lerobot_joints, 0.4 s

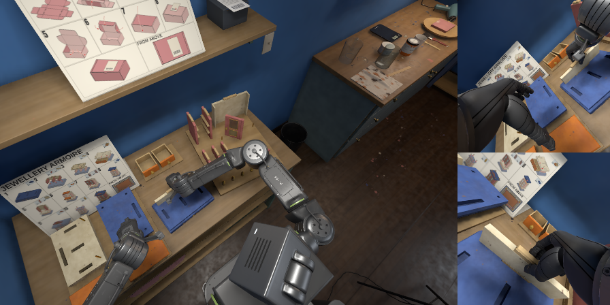R joints 96 9 -113 88 57 -61 89, 571 51 96, 1 1 -100, 100 9 1, 6, tips 13 29 104, 20 47 105, 5 47 105, -8 34 48, -17 32 46. L joints 128 75 -114 138 73 -75 66, 423 245 246, 0 0 -100, -100 0 0, 81, tips 13 10 103, 18 -89 104, 3 -90 105, -11 -90 102, -24 -88 86. Torso joints 731. Base. Camera 115 125 1069, 40 -34 -85, -60 -80 4
{"right_j1.pos": 96.4, "right_j2.pos": 9.0, "right_j3.pos": -112.7, "right_j4.pos": 87.6, "right_j5.pos": 56.6, "right_j6.pos": -61.1, "right_j7.pos": 89.3, "right_grip.pos": 7, "right_thumb_x.pos": 13.2, "right_thumb_y.pos": 28.9, "right_thumb_z.pos": 104.0, "right_index_x.pos": 19.8, "right_index_y.pos": 47.3, "right_index_z.pos": 105.0, "right_middle_x.pos": 5.4, "right_middle_y.pos": 47.2, "right_middle_z.pos": 104.9, "right_ring_x.pos": -8.0, "right_ring_y.pos": 34.0, "right_ring_z.pos": 48.2, "right_little_x.pos": -17.3, "right_little_y.pos": 32.0, "right_little_z.pos": 45.5, "left_j1.pos": 128.2, "left_j2.pos": 74.6, "left_j3.pos": -113.9, "left_j4.pos": 138.3, "left_j5.pos": 72.8, "left_j6.pos": -74.8, "left_j7.pos": 65.9, "left_grip.pos": 100, "left_thumb_x.pos": 12.6, "left_thumb_y.pos": 10.4, "left_thumb_z.pos": 103.3, "left_index_x.pos": 17.7, "left_index_y.pos": -89.1, "left_index_z.pos": 104.2, "left_middle_x.pos": 3.3, "left_middle_y.pos": -89.6, "left_middle_z.pos": 105.2, "left_ring_x.pos": -10.5, "left_ring_y.pos": -90.1, "left_ring_z.pos": 102.1, "left_little_x.pos": -23.7, "left_little_y.pos": -87.9, "left_little_z.pos": 85.7, "t1.pos": 730.6, "forward.pos": 0.0, "left.pos": 0.0, "turn_left.pos": 0.0}

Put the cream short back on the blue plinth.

{"right_j1.pos": 95.5, "right_j2.pos": 8.8, "right_j3.pos": -113.0, "right_j4.pos": 87.3, "right_j5.pos": 55.7, "right_j6.pos": -60.8, "right_j7.pos": 89.7, "right_grip.pos": 0, "right_thumb_x.pos": 17.6, "right_thumb_y.pos": 63.1, "right_thumb_z.pos": 83.8, "right_index_x.pos": 15.9, "right_index_y.pos": 28.5, "right_index_z.pos": 95.7, "right_middle_x.pos": 3.9, "right_middle_y.pos": 31.0, "right_middle_z.pos": 95.7, "right_ring_x.pos": -8.1, "right_ring_y.pos": 34.2, "right_ring_z.pos": 47.8, "right_little_x.pos": -16.8, "right_little_y.pos": 32.0, "right_little_z.pos": 45.9, "left_j1.pos": 128.2, "left_j2.pos": 74.6, "left_j3.pos": -113.9, "left_j4.pos": 138.3, "left_j5.pos": 72.8, "left_j6.pos": -74.8, "left_j7.pos": 65.9, "left_grip.pos": 100, "left_thumb_x.pos": 12.6, "left_thumb_y.pos": 10.4, "left_thumb_z.pos": 103.3, "left_index_x.pos": 17.7, "left_index_y.pos": -89.1, "left_index_z.pos": 104.2, "left_middle_x.pos": 3.3, "left_middle_y.pos": -89.6, "left_middle_z.pos": 105.2, "left_ring_x.pos": -10.5, "left_ring_y.pos": -90.1, "left_ring_z.pos": 102.1, "left_little_x.pos": -23.7, "left_little_y.pos": -87.9, "left_little_z.pos": 85.7, "t1.pos": 730.6, "forward.pos": 0.0, "left.pos": 0.0, "turn_left.pos": 0.0}
